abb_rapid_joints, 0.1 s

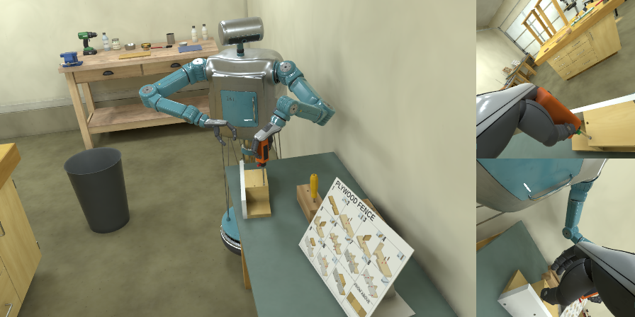R joints 78 42 -96 121 101 -18 -60, 354 31 184, 25 52 -81, -36 83 43, 40, tips 15 20 125, 21 74 125, 4 75 125. L joints 57 47 -30 93 73 -79 -11, 555 277 247, 2 -6 -100, -78 62 -5, 33, tips 28 -22 123, 26 -72 125, 4 -67 124. Torso joints 332. Base. Camera 1979 824 1055, -80 -37 -47, -38 92 -8
T_ROB_R: MoveAbsJ [78.3,42.0,-95.9,120.8,100.9,-17.8,-59.6], vmax, fine, tool0;
T_ROB_R: g_MoveTo 39.8;
T_ROB_R: Set_thumb [15.3,19.6,124.5];
T_ROB_R: Set_index [20.9,74.3,125.2];
T_ROB_R: Set_middle [3.9,74.6,125.0];
T_ROB_L: MoveAbsJ [57.4,47.0,-29.9,93.2,72.9,-79.4,-10.7], vmax, fine, tool0;
T_ROB_L: g_MoveTo 33.1;
T_ROB_L: Set_thumb [28.5,-21.6,123.4];
T_ROB_L: Set_index [26.0,-72.2,125.3];
T_ROB_L: Set_middle [3.5,-67.1,123.7];
Set_torso [331.5];
Set_base [0.0,0.0,0.0];

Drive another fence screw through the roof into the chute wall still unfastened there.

T_ROB_R: MoveAbsJ [78.2,41.8,-95.6,120.4,101.4,-18.1,-59.9], vmax, fine, tool0;
T_ROB_R: g_MoveTo 39.9;
T_ROB_R: Set_thumb [15.0,19.9,124.1];
T_ROB_R: Set_index [21.2,74.5,124.8];
T_ROB_R: Set_middle [4.0,73.9,125.1];
T_ROB_L: MoveAbsJ [56.3,46.6,-30.6,92.0,72.8,-78.7,-12.4], vmax, fine, tool0;
T_ROB_L: g_MoveTo 18.0;
T_ROB_L: Set_thumb [22.1,-68.2,102.2];
T_ROB_L: Set_index [19.9,-39.2,112.2];
T_ROB_L: Set_middle [4.7,-55.7,118.8];
Set_base [0.0,-0.1,0.0];
